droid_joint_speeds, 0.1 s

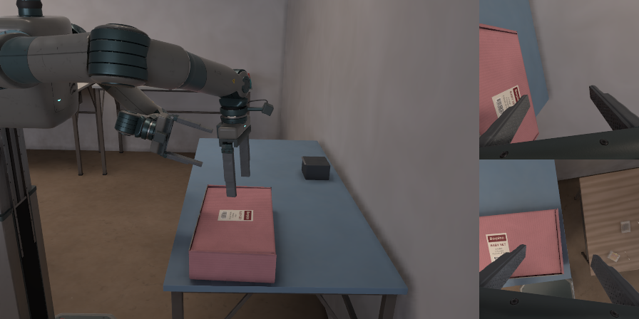R joints 101 40 -111 100 91 -71 -104, 643 -231 312, 9 0 -100, -29 -96 -3, 120. L joints 38 27 -85 138 -34 -101 -16, 532 63 308, 96 -6 -28, 28 -1 96, 110. Torso joints 893. Base. Camera 620 -1260 752, 2 94 -34, 100 -1 3

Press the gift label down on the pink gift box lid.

[0.00, 0.00, 0.00, 0.00, 0.00, 0.00, 0.00, 0.06, 0.00, 0.00, 0.00, 0.00, 0.00, 0.00, 0.00, 0.14, 0.000, 0.000, 0.000, 0.00]
